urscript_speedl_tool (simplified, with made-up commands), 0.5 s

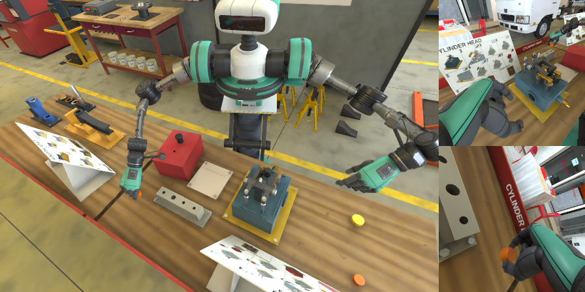R -431 767 468, -33 95 0, 0 0 -100, 14, tips 15 27 124, 16 67 125, 6 44 65, -10 41 58, -21 41 52. L 348 607 392, -35 84 42, 76 0 65, 29, tips 15 -16 124, 15 -77 125, 6 -44 74, -10 -40 66, -21 -39 59. Base. Camera 1647, -7 73 68, 100 10 0

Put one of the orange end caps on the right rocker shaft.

right: speedl(in_tool([0.133, 0.041, -0.128, -0.04, 0.59, 0.07]), a=5)
right: rq_move(254)
right: set_thumb([0.000, 0.000, 0.000])
right: set_index([0.000, 0.000, 0.000])
right: set_middle([0.000, 0.002, -0.003])
right: set_ring([-0.002, 0.003, -0.002])
right: set_little([-0.001, 0.001, -0.003])
left: speedl(in_tool([0.000, 0.000, 0.000, 0.00, 0.00, 0.00]), a=5)
left: rq_move(179)
left: set_thumb([0.000, 0.000, 0.000])
left: set_index([0.000, 0.000, 0.000])
left: set_middle([0.000, 0.000, 0.000])
left: set_ring([0.000, 0.000, 0.000])
left: set_little([0.000, 0.000, 0.000])
set_base([0.000, 0.000, 0.000])
